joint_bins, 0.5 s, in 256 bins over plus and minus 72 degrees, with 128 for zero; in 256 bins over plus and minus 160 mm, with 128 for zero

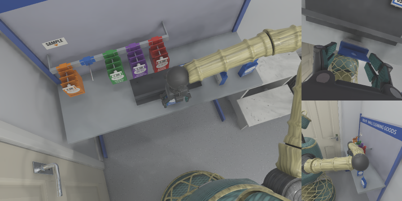R joints 115 39 70 125 104 76 90, 575 -69 84, 0 0 -100, -17 -98 0, 89. Torso joints 505. Camera 257 143 1115, 33 -10 -94, -43 -90 -5

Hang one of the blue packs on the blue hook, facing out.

127 128 128 128 127 128 128 151 128
